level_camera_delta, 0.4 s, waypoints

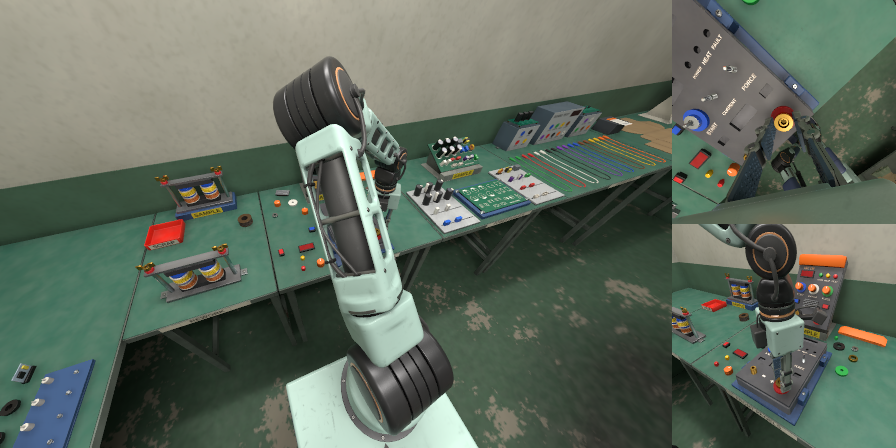R 146 587 543, 0 100 0, 98 0 -21, 32. Base. Camera 682, 0 72 69, 100 0 0

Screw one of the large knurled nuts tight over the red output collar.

R502501499499422501509 B500500500
